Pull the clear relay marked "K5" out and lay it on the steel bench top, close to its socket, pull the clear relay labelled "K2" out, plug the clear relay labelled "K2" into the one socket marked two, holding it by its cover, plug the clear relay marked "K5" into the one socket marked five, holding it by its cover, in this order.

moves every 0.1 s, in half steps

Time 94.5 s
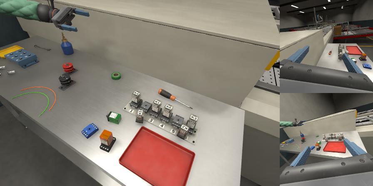C543 R496575228514509599599502486110e451680126 L429558437595507470469531410110e272519392

R499498497 L498496496
Le501514510
Le491534515
Le489544519
L498496499e489546519
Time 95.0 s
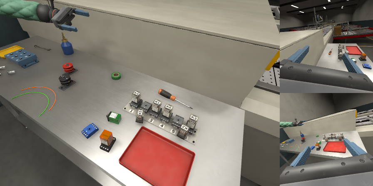C543 R496575228514509599599502486110e451680126 L429558437595507470469531410110e270524394

Le491544518
R498498496 Le491544518
Le492544516
Le494544517
Le497542517
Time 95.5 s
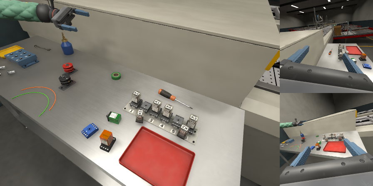C543 R496575228514509599599502486110e451680126 L429558437595507470469531410110e266535397

Le495542516
Le500542516
Le498544515
Le496544514
Le501540514
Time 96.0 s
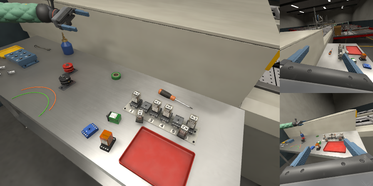C543 R496575228514509599599502486110e452680126 L429558437595507470469531410110e263546399

Le501540514
Le505538515
Le503538514
Le503540514
Le502542513
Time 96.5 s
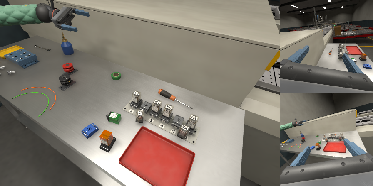C543 R496575228514509599599502486110e451680126 L429558437595507470469531410110e262556402

Le504538512
Le509534512
Le509534512
Le509536512
Le507536511
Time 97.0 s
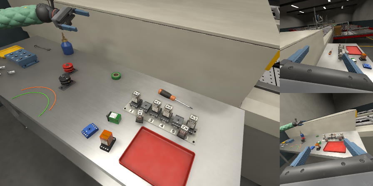C543 R496575228514509599599502486110e452680126 L429558437595507470469531410110e262566403

Le507540511
Le509540512
Le510534511
Le508534510
Re505502503 Le511536509
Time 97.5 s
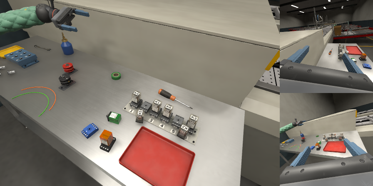C543 R496575228514509599599502486110e451680126 L429558437595507470469531410110e262576405

Le514530511
Le513534510
Re506498506 Le513534510
L498496496500500500460e514536508
L502498492502502501460e513522510
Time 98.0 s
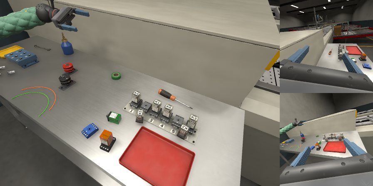C543 R496575228514509599599502486110e452680126 L430558437595507470469531410110e264585407

Re499500502 L511502486504504500460
L524506475506510501460e528502519
L537508462508516502475
L554518449510522506500
L566520437513526505500
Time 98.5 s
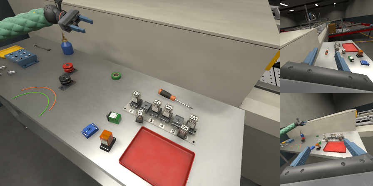C543 R496575228514509599599502486110e452680126 L440562428590513458456536418058e272585412

L576526429516530508500
L577526427516530508500
L578526425516532508500
L577528427518532509500
L577528427517530510500
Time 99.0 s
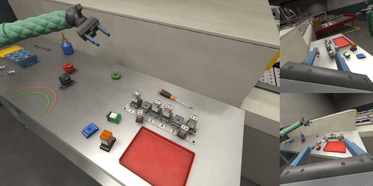C543 R496575228514509599599502486110e452680126 L458569411575525439435543438058e296582423

L577528427517530510500
L574526430518528509500
L576528429520528510500
L576528429520528510500e630492520
L574526430520528510500e632488514
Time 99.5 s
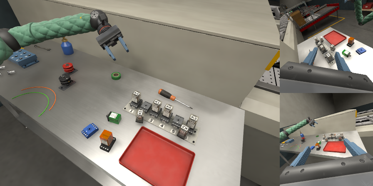C543 R496575228514509599599502486110e452680126 L482579391551544426416544468058e327581430

L573526432519526511500e631488507
L574530430521526512500e637488501
L574526435522526511500
L574526435522526511500
L574526435521524512500
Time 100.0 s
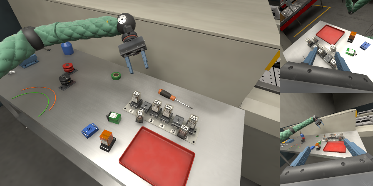C543 R496575228514509599599502486110e452680126 L502587373527562427407538498058e360577430

L575526433522526511500
L574526435522524511500e638482464
L574528435523524512500e639480455
L573526437523522512500e637480447
L573528437523522512500e635482439
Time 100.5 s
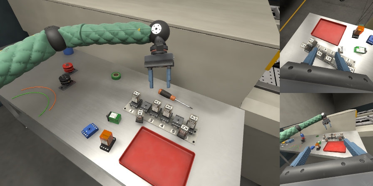C543 R496575228514509599599502486110e451680126 L521595358505577436406526524058e395572420

L575526438522522511500e633480430
L575526438524520510500
L574526439524520510500e627472413
L572522443524520510500e619470406
L563518449521516508500e608480409
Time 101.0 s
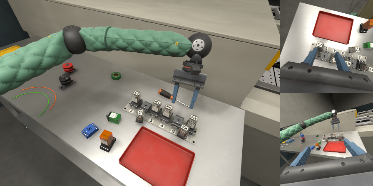C543 R496575228514509599599502486110e452680126 L543603341484589456412507547058e427565400

L551516458517512506500
L536512471513508505500
L522506483510506503500
L510502492
hold
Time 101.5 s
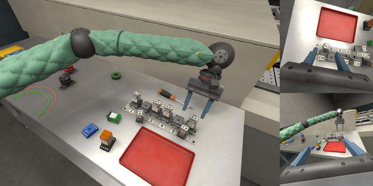C543 R496575228514509599599502486110e452680126 L551606335478591465415500553058e440562387

hold
hold
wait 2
L495496501
L493494503
hold
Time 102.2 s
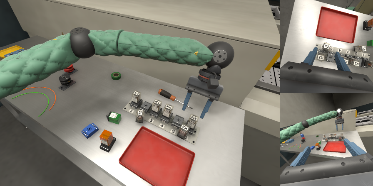C543 R496575228514509599599502486110e452680126 L550606335478591465415500553058e440562388

hold
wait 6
L495502497500502500500
L491510492
L487522487500504500500
L483532482500506500500
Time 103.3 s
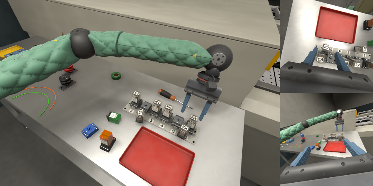C543 R496575228514509599599502486110e452680126 L549608334478591466416500554058e439564389

L480540479500506500500
L482544480498504499500
L487544487498502499500
L490544494500502500500e511526493
L493544496e516522489
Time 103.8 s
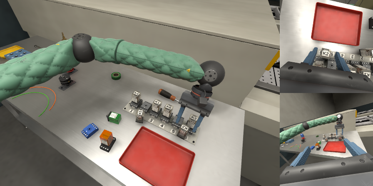C543 R496575228514509599599502486110e452680126 L546619330477591466418500557058e438569390

L497544498
L498538499
L497532501
L497522501
L497512501
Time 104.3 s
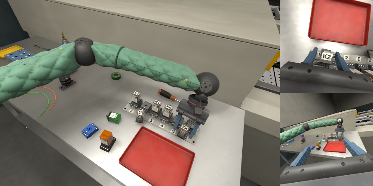C543 R496575228514509599599502486110e452680126 L545631329476591466418500557058e439574391

L497502501
hold
L497498501500500500460
L500498500500500500460
L500496500500500500460
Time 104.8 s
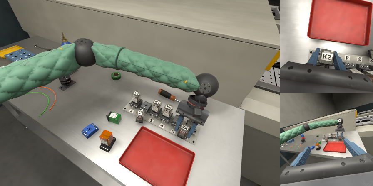C543 R496575228514509599599502486110e452680126 L545632329476591466418500557035e439574391

L498496499501500498465
hold
L497496501500500500500
hold
hold
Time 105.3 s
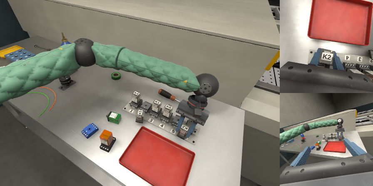C543 R496575228514509599599502486110e452680126 L546632329477591467418500557034e439574391

hold
hold
hold
L498494499
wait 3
L497488501
L497476501
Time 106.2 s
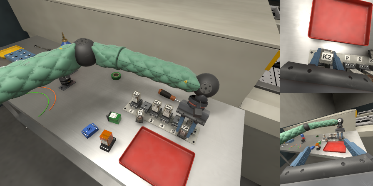C543 R496575228514509599599502486110e452680126 L546631329477591467418500557034e439574391

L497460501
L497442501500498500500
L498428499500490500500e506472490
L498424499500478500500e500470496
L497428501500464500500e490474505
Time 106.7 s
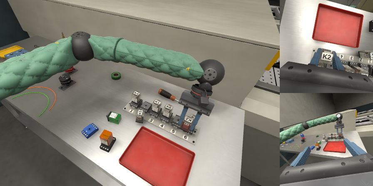C543 R496575228514509599599502486110e452680126 L546618329478591466415500553034e437566391

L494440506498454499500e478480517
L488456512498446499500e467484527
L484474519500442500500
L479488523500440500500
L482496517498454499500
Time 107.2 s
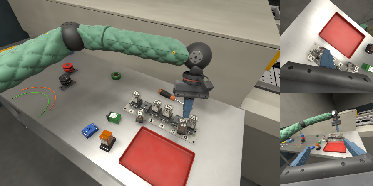C543 R496575228514509599599502486110e452680126 L543607332499592460400500503000e425561401

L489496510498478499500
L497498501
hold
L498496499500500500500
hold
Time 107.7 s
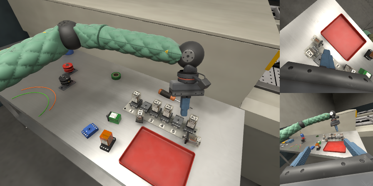C543 R496575228514509599599502486110e452680126 L542607334503591459400500493000e422561403

hold
hold
L498498499
R498498499 L499500497503498499540
L503500495505492499540
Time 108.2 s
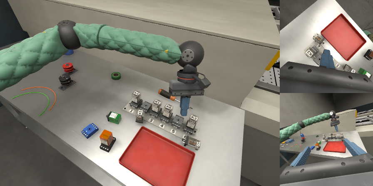C543 R496575228514509599599502486110e452680126 L542607334504591460400501492000e422561403

L511502490513484498540
L520508486520476498540
L526512480527468498540
L530514478533460499540
L532514475538458499530
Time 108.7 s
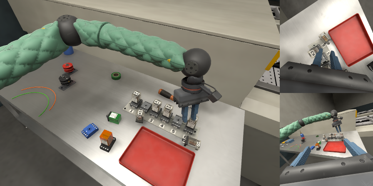C543 R496575228514509599599502486110e452680126 L548610330512597481405505469036e428553397

L531514476538458502500
L528514477536458506500e569458416
L528514477537458508500
L526512476536460510500
L524514475534460513500
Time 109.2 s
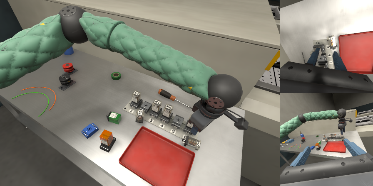C543 R496575228514509599599502486110e452680126 L556615323506598518423516439044e443542376

L523512477534460518500
L522512476532462521500
L520512475529464522500
L519512472528464524500
L516510473525466524500
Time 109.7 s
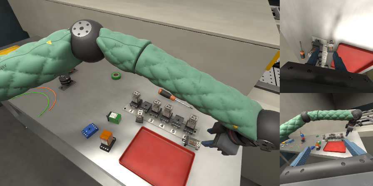C543 R496575228514509599599502486110e452680126 L563619317477588542444524421044e462545346

L513508475519470523500
L509504482515478518500
L504502489511486513500
L501500494505492508500
hold
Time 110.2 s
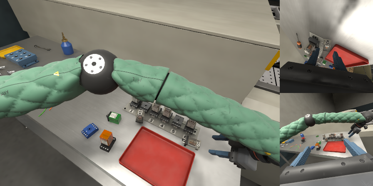C543 R496575228514509599599502486110e452680126 L566621311456577546456526414044e471555327

hold
hold
L496496500
hold
L497498501
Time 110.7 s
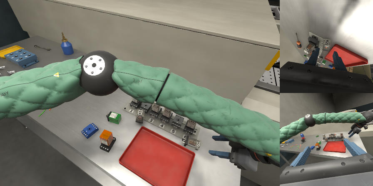C543 R496575228514509599599502486110e452680126 L566621311456577546456526414044e471555327

hold
hold
hold
L493500503500498500496
L491504507498498499500
L487514513497496498500
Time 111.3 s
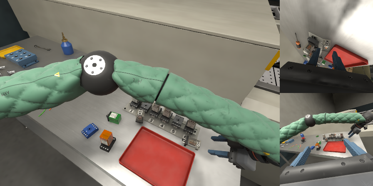C543 R496575228514509599599502486110e452680126 L566622312456578545457525413040e471555328

L484520519497492498500
L480526521497492498500
L480530518496492495500
L481528519496494495500
L481526516497496498500
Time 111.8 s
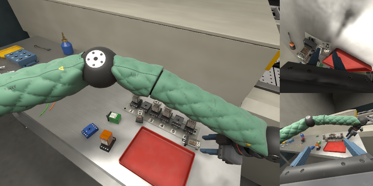C543 R496575228514509599599502486110e452680126 L561630317455580539463524410040e469557337

L481524516
L483522513
L486518512
L487514511e507518492
L490510508
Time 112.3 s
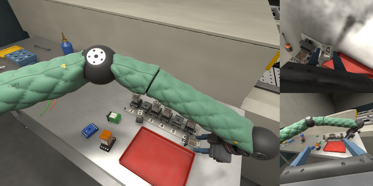C543 R496575228514509599599502486110e452680126 L558636320455580539464523410040e467558342

L493504503
hold
hold
L497498501500500500460
hold
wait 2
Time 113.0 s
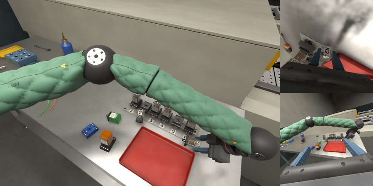C543 R496575228514509599599502486110e452680126 L558636320455580539464523410034e467558342

hold
hold
L496488502
L496480502
L497464501
L497454498498498499500
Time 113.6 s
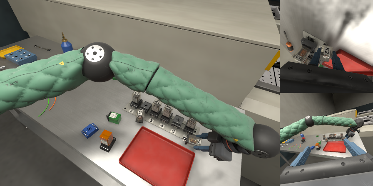C543 R496575228514509599599502486110e452680126 L558632320455580539464523410034e467556343

L498448499497492493500
L499454497497486486500
L502468497493478477500
L504482493491470469500
L505490491490466462500
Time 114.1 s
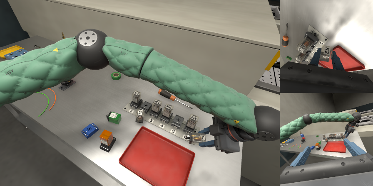C543 R496575228514509599599502486110e452680126 L559624319463589528483523404034e462550350

L508494491492464458500
L510494492494462456500e477488538
L510494492496464456500
L509492493499464455500
L509492496503464455500
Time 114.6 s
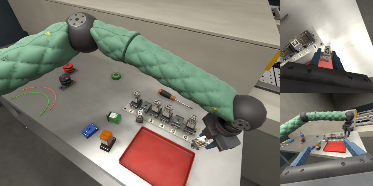C543 R496575228514509599599502486110e452680126 L562623316498599517528517406034e453543363

L511490497505466456500
L509490496509468459500
L507488500511466458500
L506488501516466458500
L506486501519468460500
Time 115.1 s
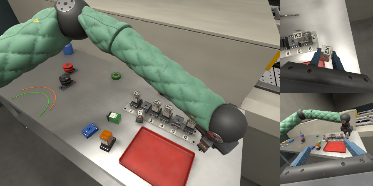C543 R496575228514509599599502486110e452680126 L565621315528590532561508421034e448533365

L506486501521470461500
L506486501524470463500e523500462
L504486505526470464500e531512460
L502490504528470468500e536520456
L501492503528474473500e538534460
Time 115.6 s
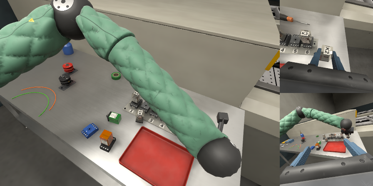C543 R496575228514509599599502486110e452680126 L567618316542568560581501442034e451529356

L499506502524480479500e538542464
L498522503517484487500
L498530503509492493500
L496536502
L496530502501500498500
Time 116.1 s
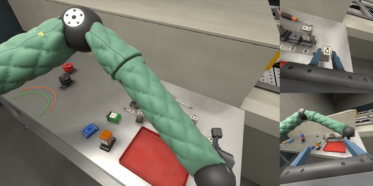C543 R496575228514509599599502486110e452680126 L567626316542558570586500449034e457536351

L497522501e516544500
L497512501e514548508
L496506502e511542509
hold
hold
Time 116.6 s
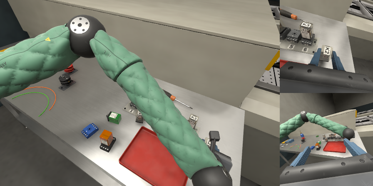C543 R496575228514509599599502486110e452680126 L567628316542557571586499449034e458542354

L499504502499500502527
hold
hold
hold
L497496501
